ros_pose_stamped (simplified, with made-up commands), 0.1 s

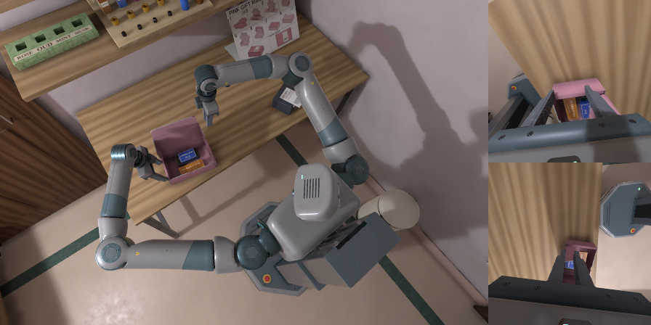R 598 52 228, 3 9 -100, -97 25 0, 20. L 593 327 79, -7 -26 -96, 97 -25 0, 76. Base. Camera 41 302 1205, 30 -24 -92, -61 -79 1
right_pose: {position: {x: 0.5980, y: 0.0521, z: 0.2283}, orientation: {x: -0.611, y: 0.790, z: 0.028, w: 0.041}}
right_gripper: {position: 0.0196}
left_pose: {position: {x: 0.5933, y: 0.3274, z: 0.0793}, orientation: {x: 0.782, y: 0.608, z: -0.107, w: 0.084}}
left_gripper: {position: 0.0760}
base: {forward: 0.0000, left: 0.0000, turn_left: 0.000}

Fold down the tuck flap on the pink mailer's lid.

right_pose: {position: {x: 0.6106, y: 0.0732, z: 0.2894}, orientation: {x: -0.612, y: 0.791, z: 0.011, w: 0.015}}
right_gripper: {position: 0.0076}
left_pose: {position: {x: 0.5929, y: 0.3277, z: 0.0682}, orientation: {x: 0.785, y: 0.606, z: -0.102, w: 0.080}}
left_gripper: {position: 0.0763}
base: {forward: 0.0001, left: -0.0001, turn_left: 0.000}
